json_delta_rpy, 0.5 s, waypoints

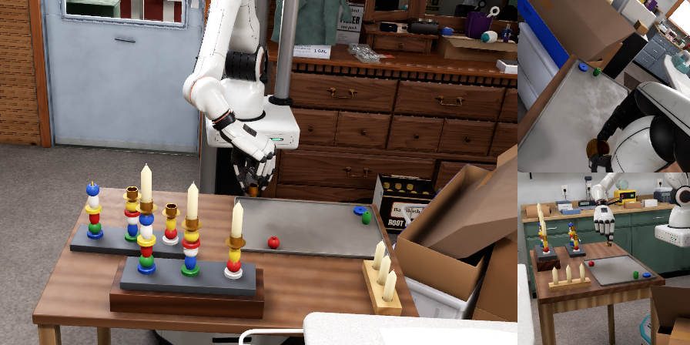R 521 -4 118, 0 3 -100, 25 97 3, 9, tips 21 46 176, 22 88 178, 9 64 89, -14 60 80, -31 60 73. Camera 1935 -219 874, -88 14 -45, 12 99 8

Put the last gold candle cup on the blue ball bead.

{"arm": {"position": {"x": 35.0, "y": -113.6, "z": 32.6}, "rotation": {"roll": -0.8, "pitch": 0.4, "yaw": -8.8}, "grip": 0.00, "thumb": {"thumb_x": 1.3, "thumb_y": 12.1, "thumb_z": -2.9}, "index": {"index_x": 1.4, "index_y": -11.3, "index_z": -3.1}, "middle": {"middle_x": 0.0, "middle_y": 0.5, "middle_z": 0.0}, "ring": {"ring_x": -0.2, "ring_y": 0.7, "ring_z": 0.0}, "little": {"little_x": 0.5, "little_y": 0.1, "little_z": -0.2}}}
